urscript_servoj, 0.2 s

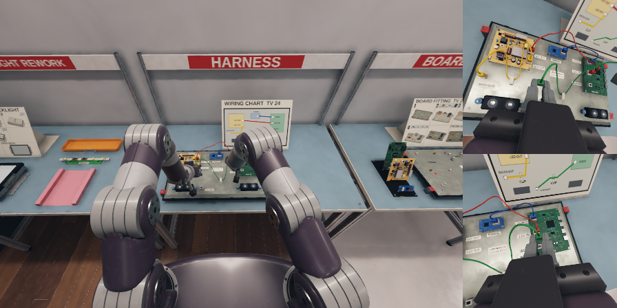R joints -22 68 -5 93 66 -27 -50, 628 -61 167, 66 -18 -73, -7 -98 18, 12. L joints 0 45 28 96 -15 -33 18, 570 161 158, 67 -14 -73, -2 -99 17, 12. Torso joints 884. Base. Camera 22 0 906, 65 -1 -76, -1 -100 0
servoj([-0.3818, 1.1805, -0.0954, 1.6170, 1.1492, -0.4734, -0.8644]) # right
rq_move(222) # right
servoj([0.0055, 0.7844, 0.4951, 1.6796, -0.2562, -0.5798, 0.3147]) # left
rq_move(222) # left
set_torso([0.884])
set_base([0.000, 0.000, 0.0000])

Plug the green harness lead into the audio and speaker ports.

servoj([-0.3649, 1.1647, -0.0234, 1.6566, 0.8094, -0.5115, -0.5020]) # right
rq_move(254) # right
servoj([-0.0529, 0.7745, 0.5942, 1.7353, -0.0576, -0.7485, 0.1496]) # left
rq_move(254) # left
set_base([0.000, 0.000, 0.0005])
